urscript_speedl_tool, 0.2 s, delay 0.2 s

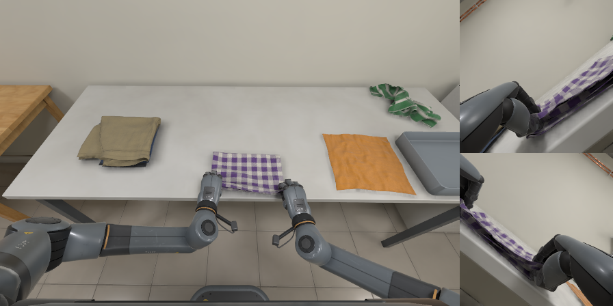R 190 646 339, -4 73 68, -5 -68 73, 0, tips 17 41 122, 24 56 124, 6 56 124, -13 51 121. L -45 641 379, 4 73 68, -6 68 -73, 0, tips 15 -37 124, 24 -50 125, 6 -50 125, -13 -48 121. Base. Head 0 52. Camera 1464, 0 78 62, 100 0 0

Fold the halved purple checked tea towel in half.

speedl(in_tool([0.020, 0.073, -0.034, 0.00, 0.00, 0.00]), a=5) # right
rq_move(255) # right
set_thumb([0.000, 0.000, 0.000]) # right
set_index([0.000, 0.000, 0.000]) # right
set_middle([0.000, 0.000, 0.000]) # right
set_ring([0.000, 0.000, 0.000]) # right
speedl(in_tool([0.000, 0.000, 0.000, 0.00, 0.00, 0.00]), a=5) # left
rq_move(255) # left
set_thumb([0.000, 0.000, 0.000]) # left
set_index([0.000, 0.000, 0.000]) # left
set_middle([0.000, 0.000, 0.000]) # left
set_ring([0.000, 0.000, 0.000]) # left
set_base([0.000, 0.000, 0.00])
set_head([0.00, 0.00])
